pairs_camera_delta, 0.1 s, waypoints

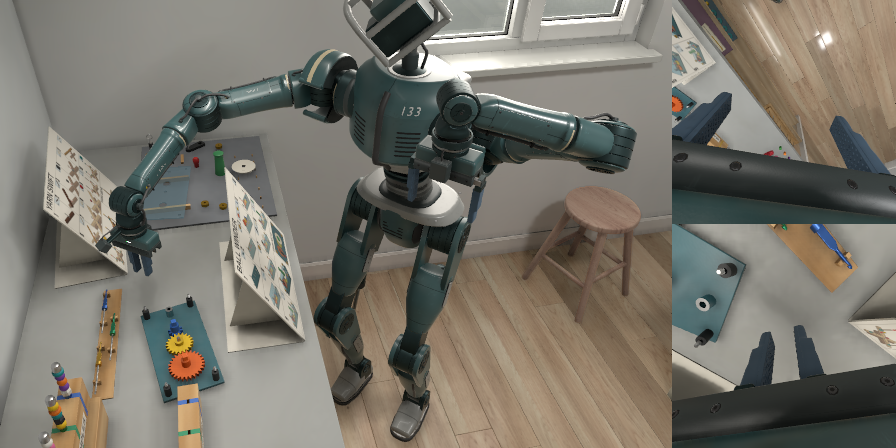R -483 111 1534, -2 78 63, -92 -27 30, 23. L 196 -37 1140, -2 78 63, 85 34 -41, 110. Base. Camera 1932, 2 -78 -63

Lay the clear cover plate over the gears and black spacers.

R: position x=-6 y=-42 z=+36 rotation rx=-0.1 ry=+5.6 rz=+3.9 grip=+42 | L: position x=+1 y=+0 z=+1 | base forward=+0 left=+0 turn_left=+0.0
